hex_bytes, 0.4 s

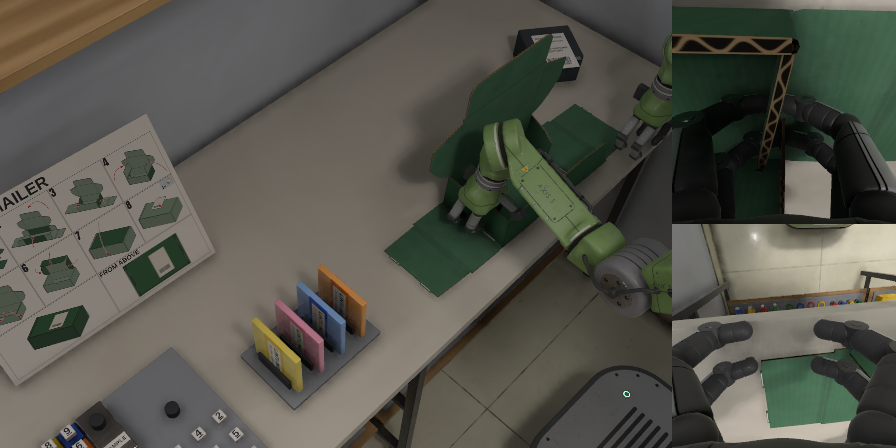R 637 1216 1124, -8 99 -6, -74 -10 -67, 48, tips 19 -32 130, 18 32 131, -18 32 130, -18 -32 131. L 270 1228 937, -8 99 11, -74 1 -67, 0, tips 19 -5 135, 18 -19 135, -18 -7 134, -18 7 135. Base. Camera 1237, 0 80 60, 100 0 0

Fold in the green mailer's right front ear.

6639E088B9338008069E88008008008008008008008008008008008008058057FD800800800FFF800800800800800800800800800800800800800800800
